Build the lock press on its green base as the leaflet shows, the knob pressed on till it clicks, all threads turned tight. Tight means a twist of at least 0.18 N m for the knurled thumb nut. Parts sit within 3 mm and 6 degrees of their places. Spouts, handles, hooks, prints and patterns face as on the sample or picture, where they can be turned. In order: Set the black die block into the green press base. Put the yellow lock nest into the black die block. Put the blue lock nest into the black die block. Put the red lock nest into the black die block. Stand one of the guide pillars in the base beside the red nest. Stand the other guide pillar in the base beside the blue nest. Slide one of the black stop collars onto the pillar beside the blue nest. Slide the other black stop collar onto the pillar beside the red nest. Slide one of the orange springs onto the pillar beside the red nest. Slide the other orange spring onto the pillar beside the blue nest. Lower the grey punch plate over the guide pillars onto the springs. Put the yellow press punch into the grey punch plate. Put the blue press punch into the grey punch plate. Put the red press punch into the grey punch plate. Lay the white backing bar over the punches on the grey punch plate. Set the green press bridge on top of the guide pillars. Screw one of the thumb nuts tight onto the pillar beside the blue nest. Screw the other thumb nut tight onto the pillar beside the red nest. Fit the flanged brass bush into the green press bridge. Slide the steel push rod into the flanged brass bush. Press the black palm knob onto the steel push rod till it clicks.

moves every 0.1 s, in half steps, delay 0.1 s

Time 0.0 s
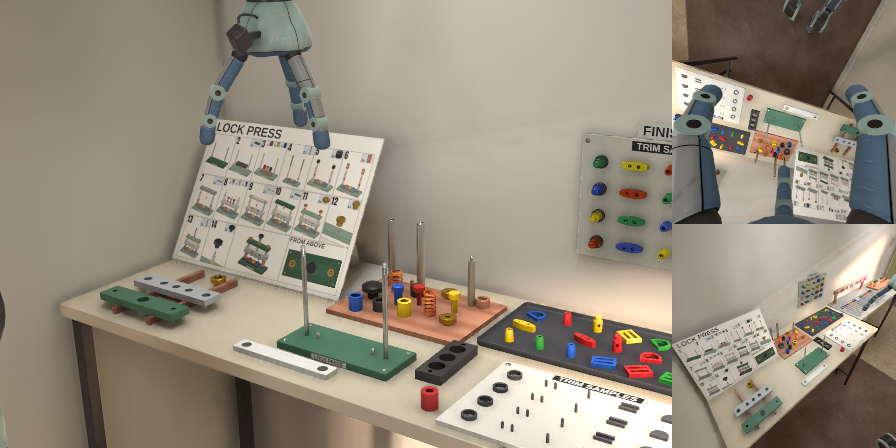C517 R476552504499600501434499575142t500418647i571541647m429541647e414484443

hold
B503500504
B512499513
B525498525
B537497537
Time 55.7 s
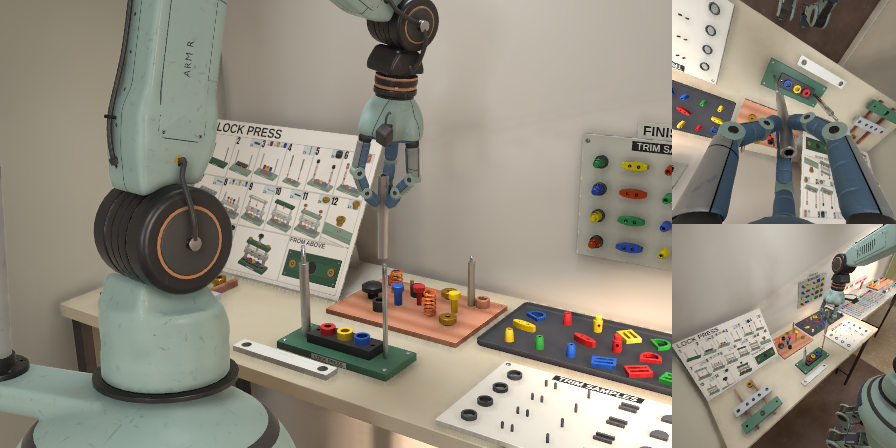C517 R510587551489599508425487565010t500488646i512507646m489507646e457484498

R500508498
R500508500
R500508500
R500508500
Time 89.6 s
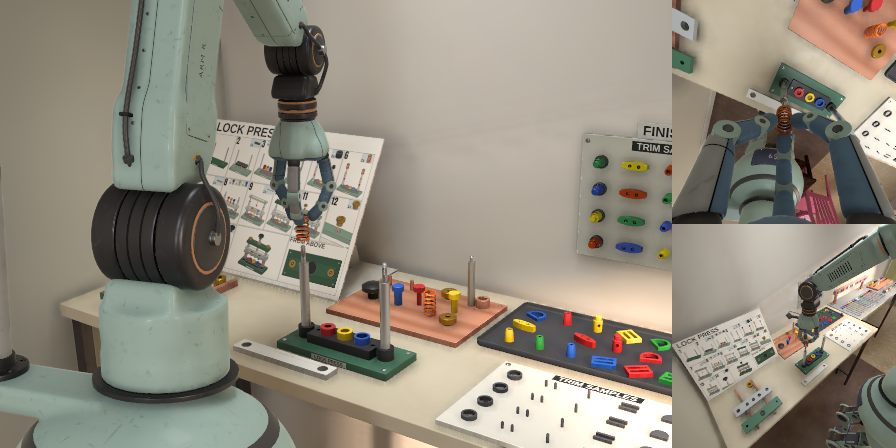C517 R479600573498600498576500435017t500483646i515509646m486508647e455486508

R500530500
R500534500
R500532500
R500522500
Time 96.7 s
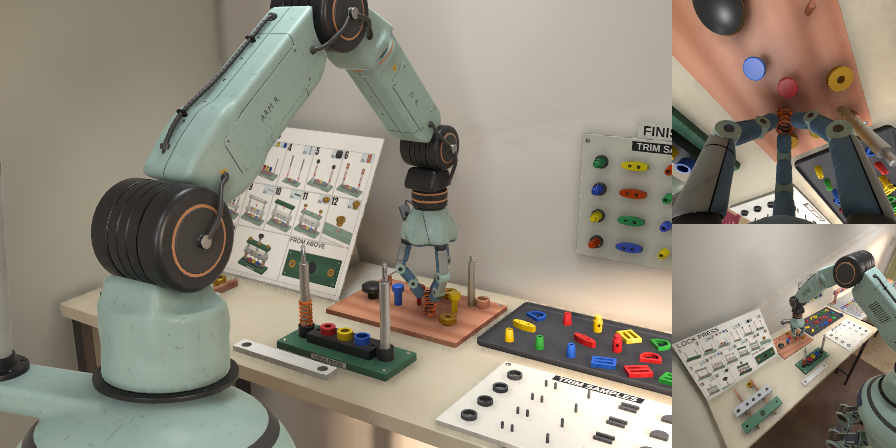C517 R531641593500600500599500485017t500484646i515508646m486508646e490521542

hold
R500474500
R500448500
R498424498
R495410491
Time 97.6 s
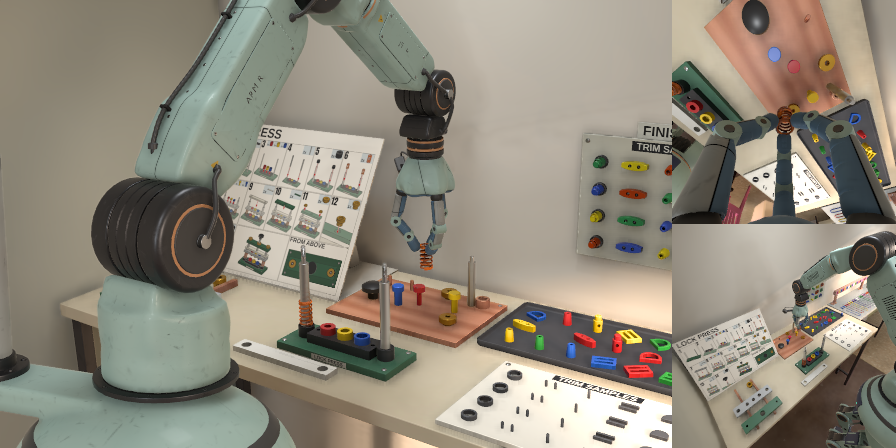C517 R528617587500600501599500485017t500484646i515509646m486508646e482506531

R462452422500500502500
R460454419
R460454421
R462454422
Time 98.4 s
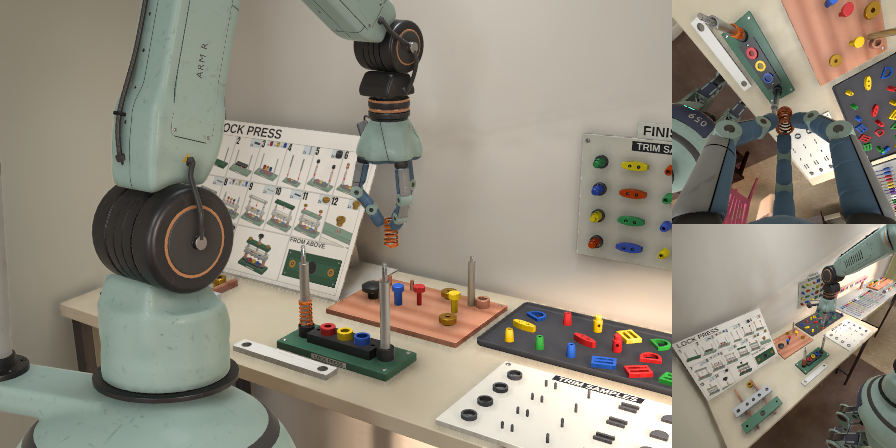C517 R511596554499600502599502485017t500484646i515509646m486508646e460485502

R497524492
R500508500500500500500
R500500500
hold
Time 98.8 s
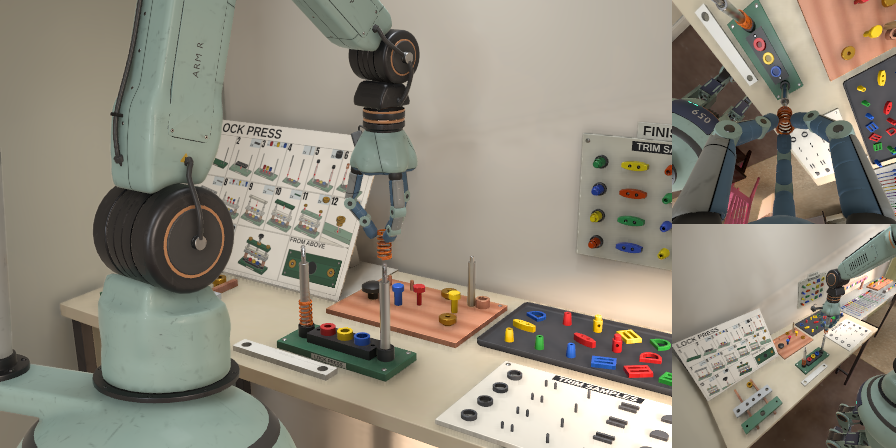C517 R510600550498600501599502485017t500484646i515509646m486508646e459485501

hold
R500504500
R500510500502500502500
R500520500
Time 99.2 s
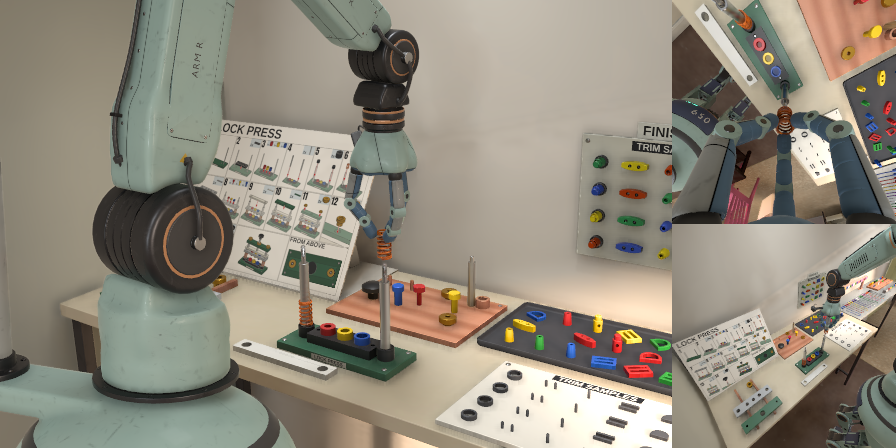C517 R510600550498600501599502485017t500484646i515509646m486508646e460485501

R500528500
R500532500i489493494m510494495
R500532500
R500524500
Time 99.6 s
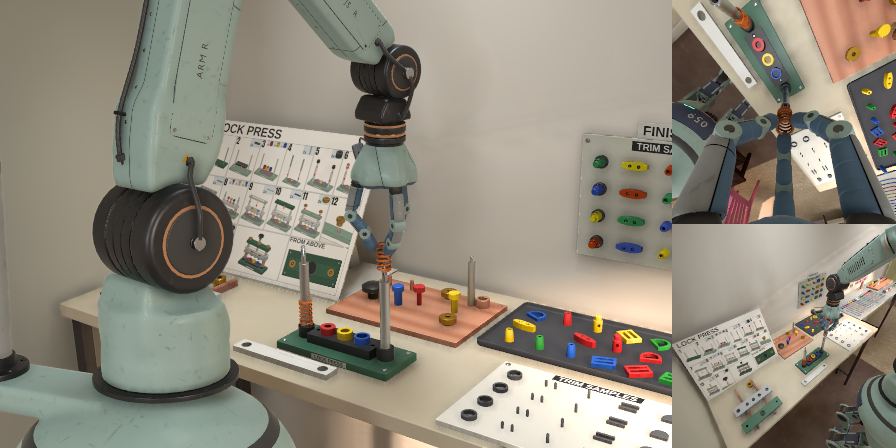C517 R510605550497600502599503485017t500484646i515509646m486508646e462486504

R500512500
R500508500
R500508500
R500506500
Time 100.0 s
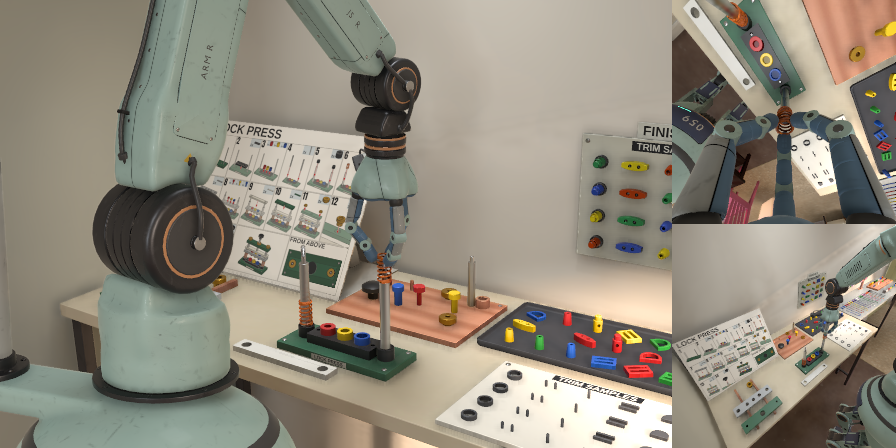C517 R510609550497600502599503485017t500484646i515508646m486509646e464487506

hold
hold
hold
R500510500
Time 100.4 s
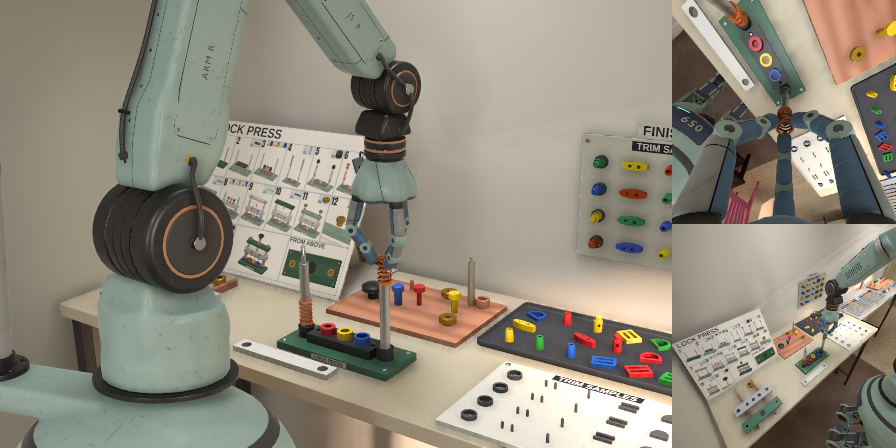C517 R510610550497600502599503485017t500484646i515508646m486509646e464487506

R500520500
R500532500
R500538502
R500550500
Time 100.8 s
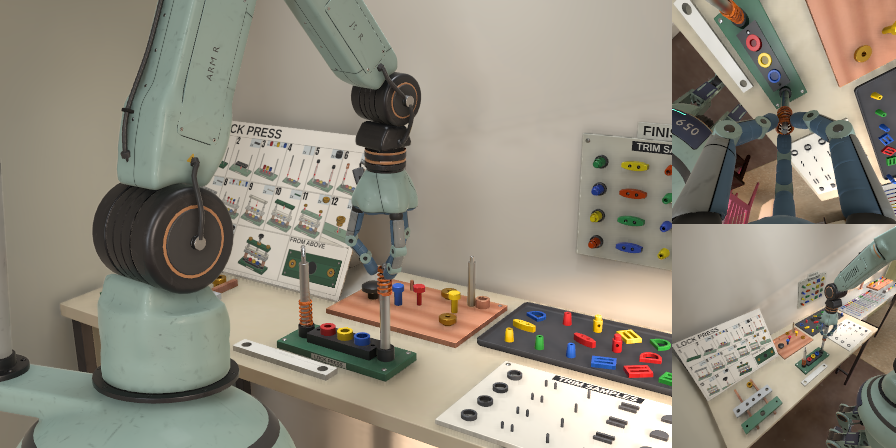C517 R510615550497600502599503485017t500484646i515508646m486509646e466488508

R500558500
R500560500
R500556500
R500546500
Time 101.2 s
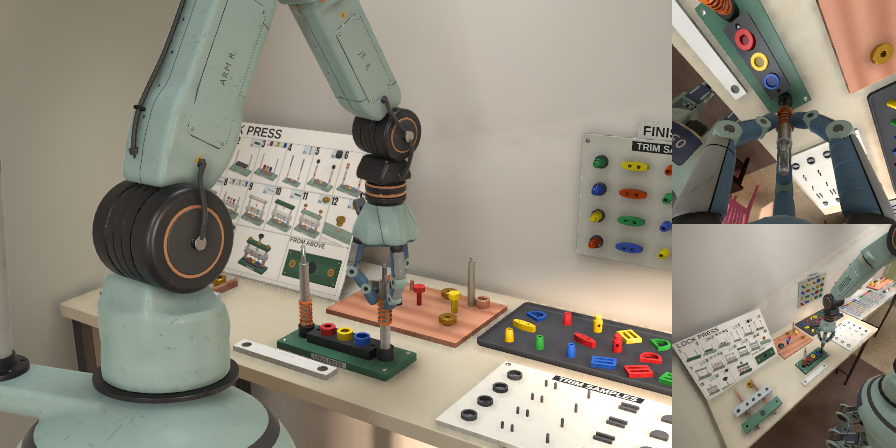C517 R510627550497600501599503485017t500484646i515508646m486509646e473493515

R500534500
R500524500
R500514500
R498506500
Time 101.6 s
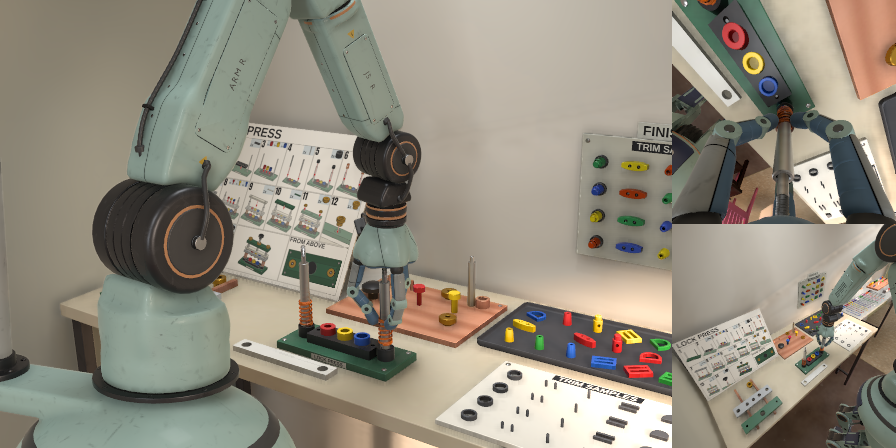C517 R510634550497600502599503485017t500484646i515508646m486509646e477497519

Ri488495494m509493495
R500500500
hold
Rt500507497i492495496m508495497
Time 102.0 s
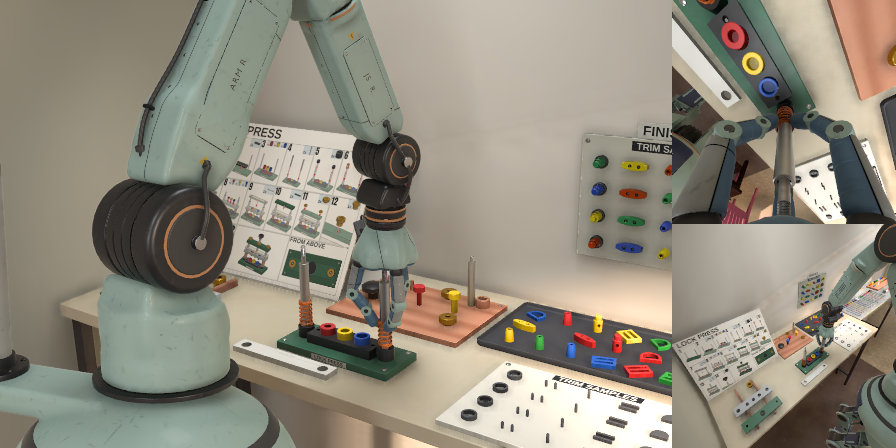C517 R510635550498600502599503485017t500484646i515509646m485508646e478497520

Rt500502499i497498499m503499499
Rt500499500i501500500m500501500
Rt500497500i503501500m498501499
Rt500496500i504502500m497502500
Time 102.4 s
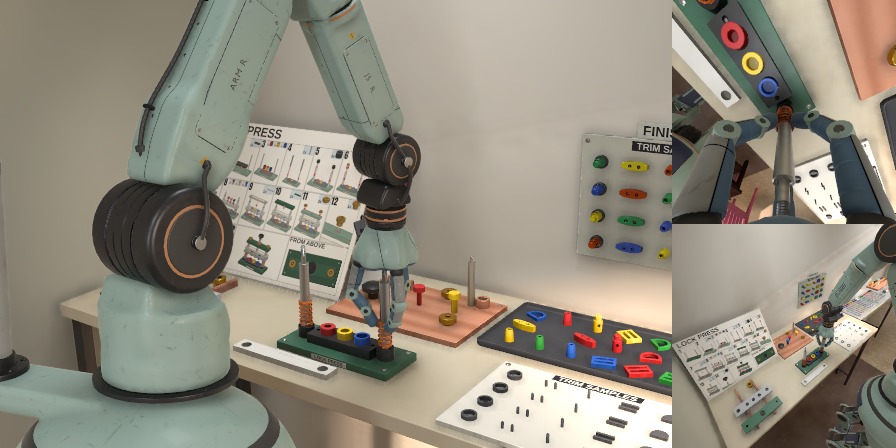C517 R510635550498600502599503485020t500483647i516509646m484509647e478497520

Rm497501500
Rt500497500i501501500m498501500
hold
R500498500
R500486500
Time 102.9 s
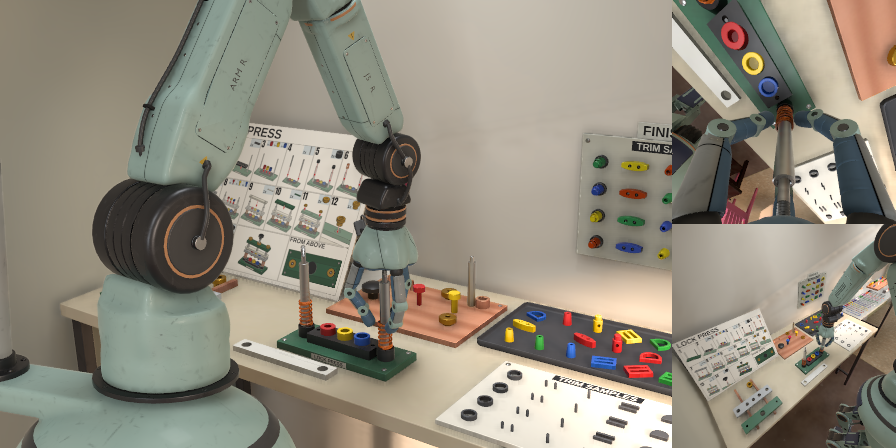C517 R510635550498600502599503485027t500478647i519511646m481510647e478497520

R500476498
R500482498
R500492500
hold
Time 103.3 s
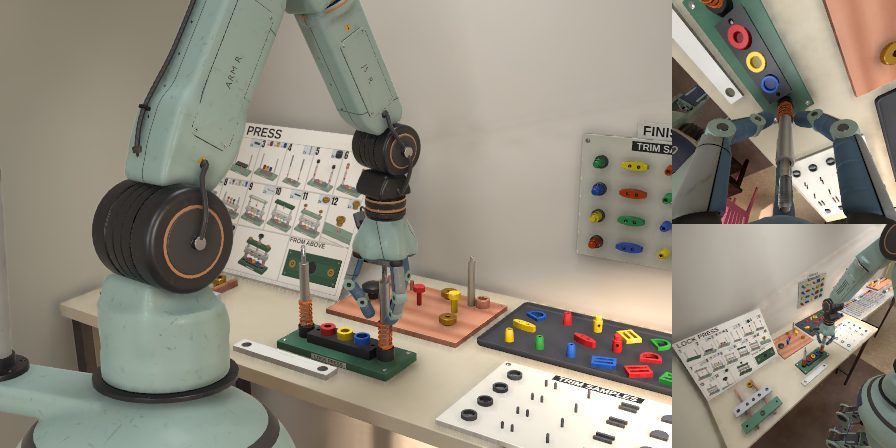C517 R509631550498600502599503485027t500478647i519511646m481511647e476495517

hold
R500472500t500494500i505503500m495503500
R500438498t500482500i516509500m484509500
R498410498t500479500i519511500m481511500
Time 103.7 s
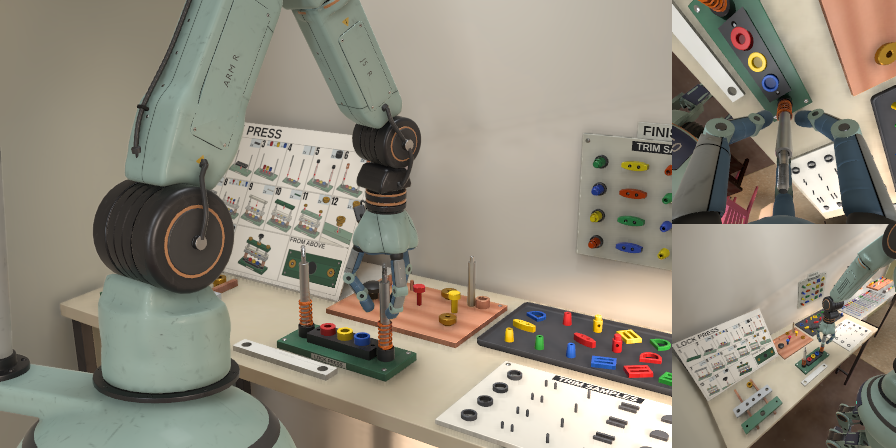C517 R510627550497600502599503485033t500475647i521512646m479512647e474494516

R498396500t500484500
R498390500
R493394505498498500500
R467424527498488500500m499501500
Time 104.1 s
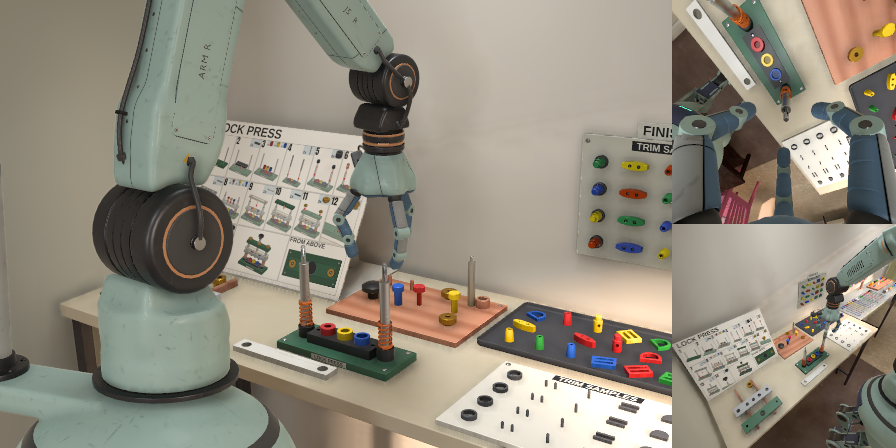C517 R509607550498600502599503485071t500456647i537522646m462521647e463487504

R440462550500480500500
R425496567500474500500
R418518572500472500500
R414528571500472500500
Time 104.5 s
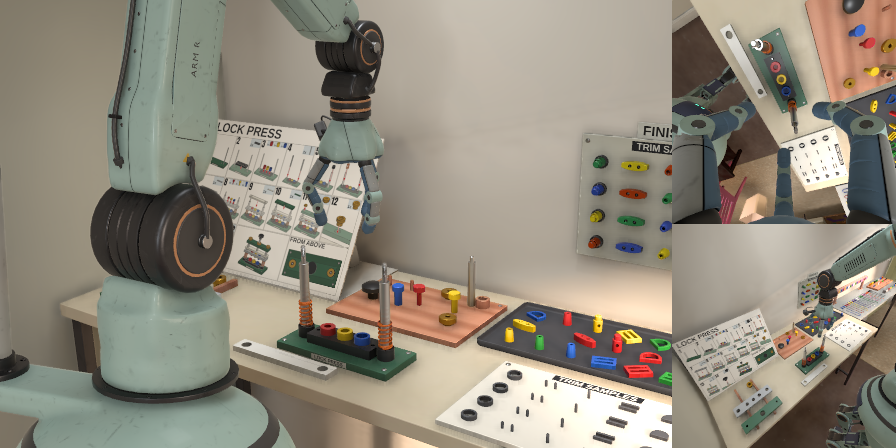C517 R496598561498600501600502501073t500455647i538522646m462522647e456485501

R414528571502472500500
R414526571502472500500
R414528571502472500500
R414528569500472502500
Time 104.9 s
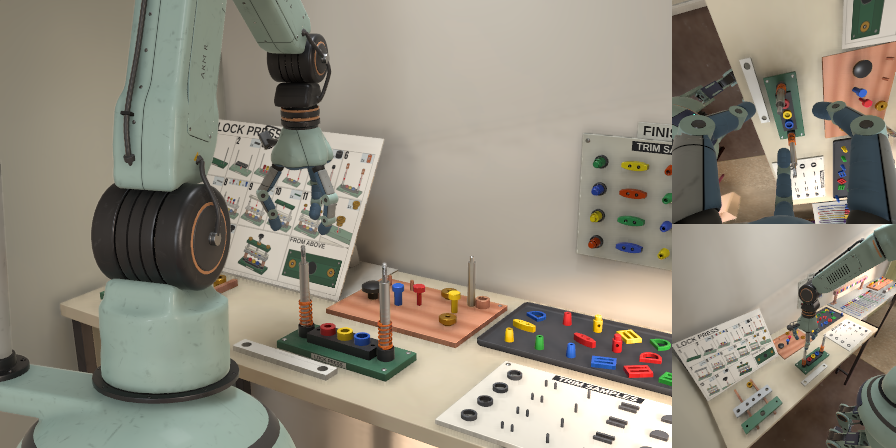C517 R478603577499600501598501522073t500455647i538522646m462522647e456487509

R416528572500470502500
R416528572502470500500
R416528570502472500500
R414528571502472502500
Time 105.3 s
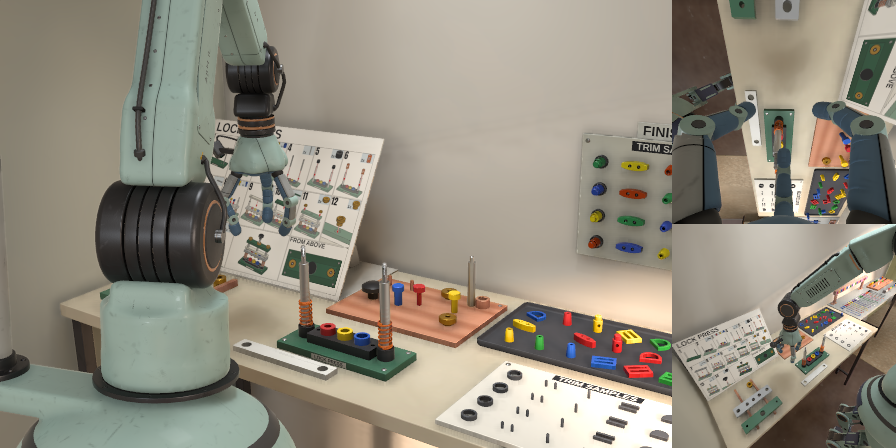C517 R459609592500600500590500543073t500455647i538522646m462522647e453492522

R414528571502472502500
R414528571500472500500
R416528570500472500500
R416528570502472500500
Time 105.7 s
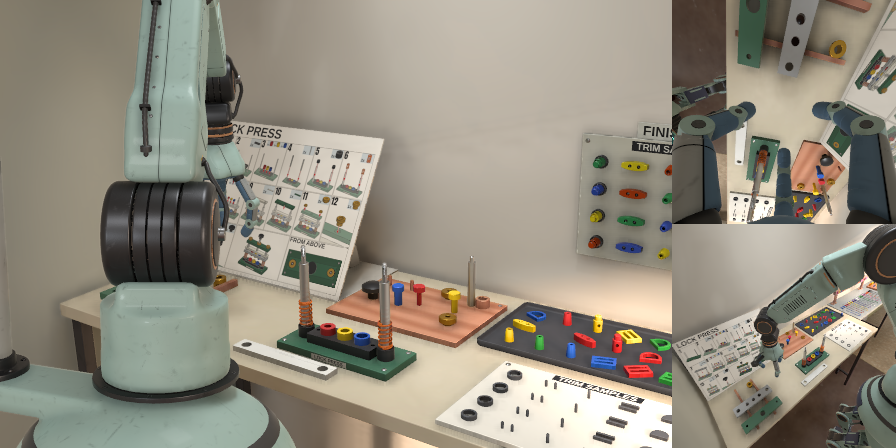C517 R441615607500600499579501561073t500455647i538522646m462522647e447500535

R418528570502472500500
R421536566500474502500
R425548563500476502500
R451572543502484500500
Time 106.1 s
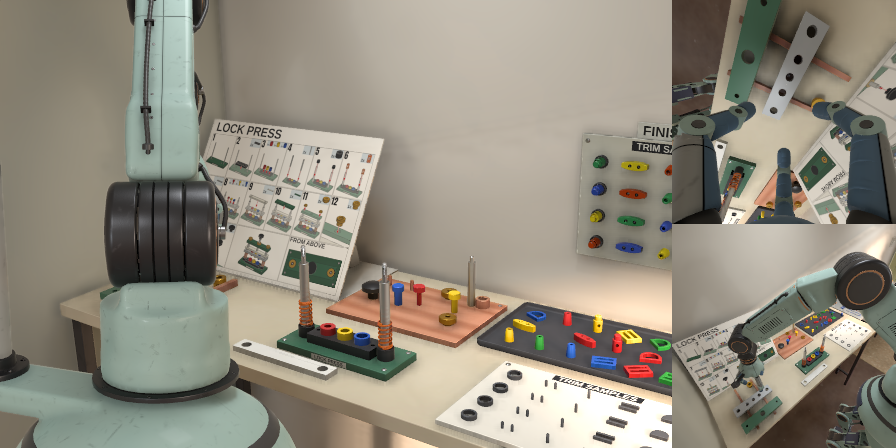C517 R423622622500600499566501576073t500455647i538522646m462522647e438512548

R476594522502490500500
R491590507
R498568502
R502536498
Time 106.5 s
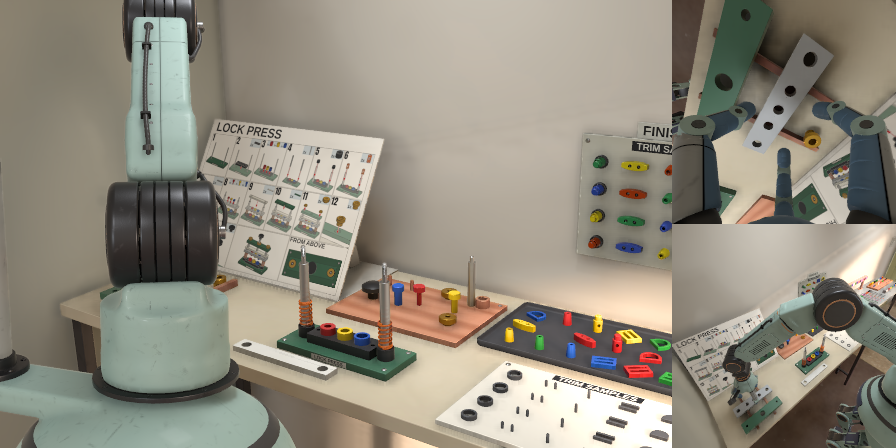C517 R418640627500600499560501580073t500455647i539522646m462522647e434524558

R502512498
hold
hold
R500520500
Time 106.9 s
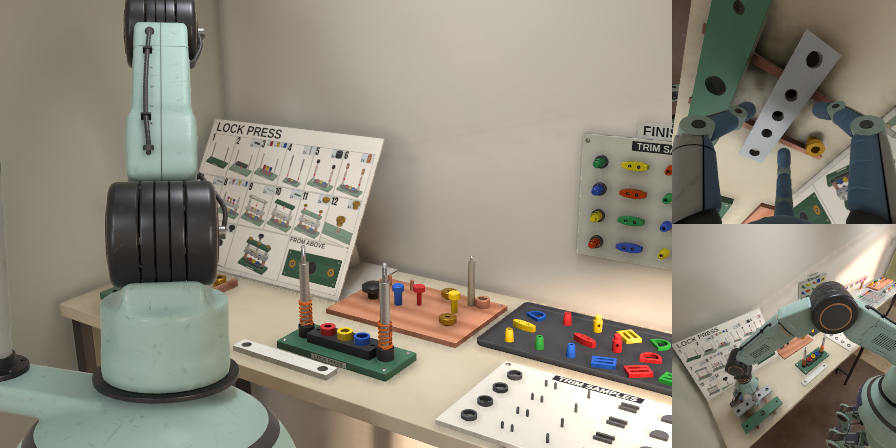C517 R418643626500600500560501580073t500455647i539522646m462522647e434527559

R500538500502502502500
R502530500
R502510500500500500500
hold
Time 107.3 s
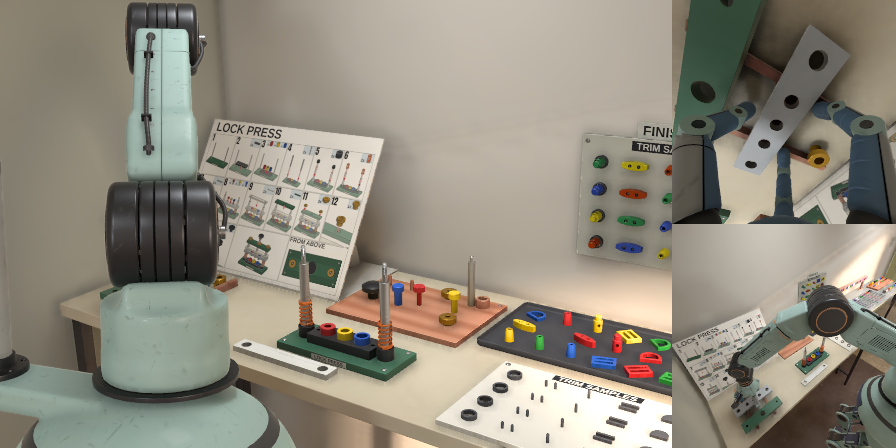C517 R418648627499600500561501579073t500455647i539522646m462522647e434529561

hold
Rt500506500i495497500m505497500
Rt500503500i499499500m501499500
Rt500505499i494496499m507496499
Rt500509498i488493497m512493497
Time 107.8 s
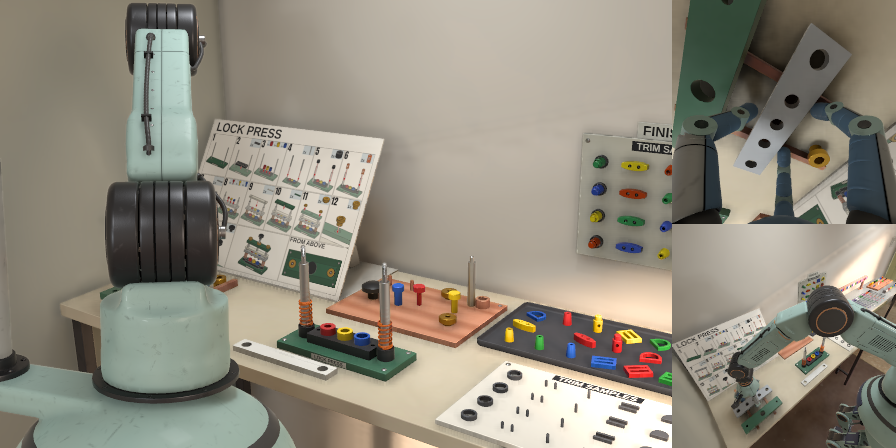C517 R418648626499600500561501579067t500459647i536521646m464521647e433529561

Rt500513497i483490496m517490496
Rt500499501i502501501m503498501
Rt500502500i502499501m499499501
Rt500508498i497496499m502496499
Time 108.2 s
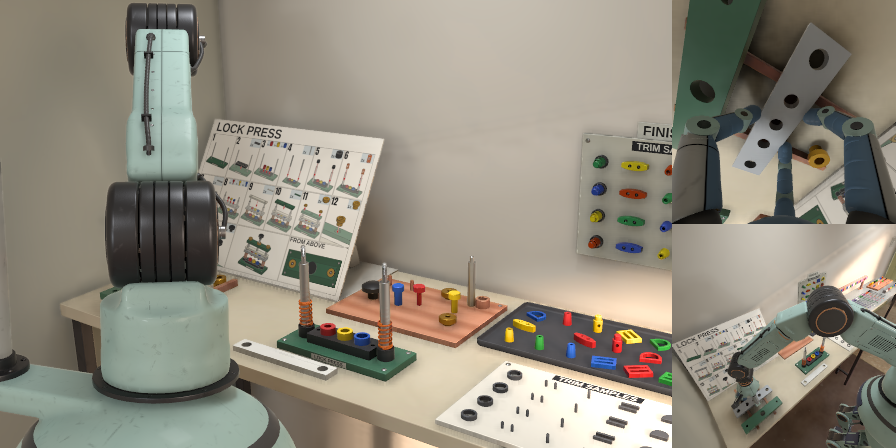C517 R418648626499600500561501579052t500462646i527517645m473517645e434529561

Rt500513497i487492496m511492496
Ri487492496m512492496
Rt500514497i488491496m512491496
Ri492491497
